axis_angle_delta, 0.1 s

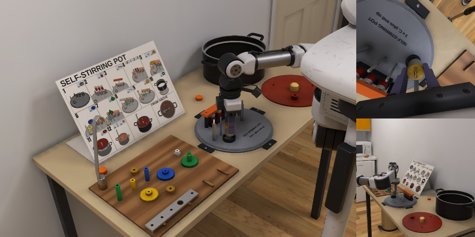R 595 29 70, 0 1 -100, -84 54 1, 35. Base. Camera -193 831 835, 67 -50 -54, -63 -78 -6

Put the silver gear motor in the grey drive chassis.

position: 0.5 -0.2 -0.6; rotation: -0.35 -0.93 0.10 0.4; gripper: 2.6
base: 0.0 0.0 0.0
